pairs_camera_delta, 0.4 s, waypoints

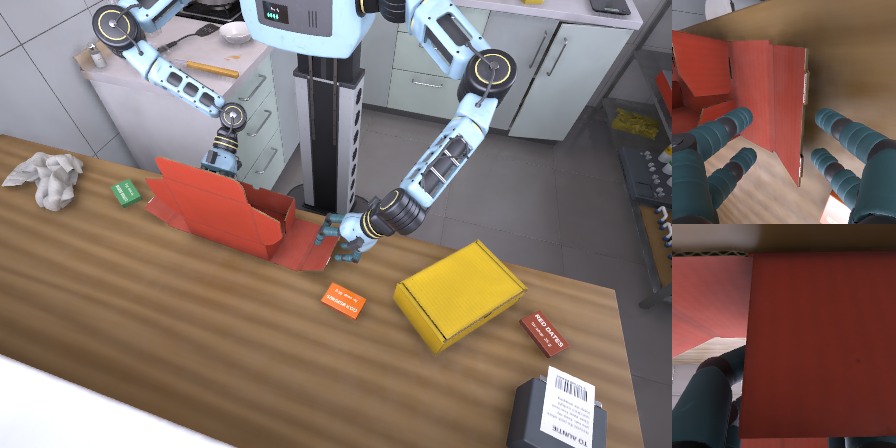R -324 -58 907, -29 96 2, 93 29 -22, 0, tips 17 -4 130, 19 8 130, -19 6 130, -19 -3 128. L -8 44 821, -58 30 75, 72 61 31, 47, tips 19 31 131, 19 -32 131, -19 -31 131, -19 31 131. Base. Camera 730, 1 -62 -79

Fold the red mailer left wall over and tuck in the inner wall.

R: position x=-2 y=+6 z=+8 rotation rx=-0.4 ry=-0.7 rz=+0.8 grip=+1 thumb thumb_x=+1 thumb_y=+26 thumb_z=-18 index index_x=+0 index_y=-37 index_z=-28 middle middle_x=+0 middle_y=-37 middle_z=-30 ring ring_x=+0 ring_y=+34 ring_z=-28 | L: position x=-10 y=+12 z=+16 rotation rx=+0.1 ry=+0.1 rz=+0.0 grip=-1 thumb thumb_x=+0 thumb_y=+0 thumb_z=+0 index index_x=+0 index_y=+0 index_z=+0 middle middle_x=+0 middle_y=+0 middle_z=+0 ring ring_x=+0 ring_y=+0 ring_z=+0 | base forward=+0 left=+0 turn_left=+0.0
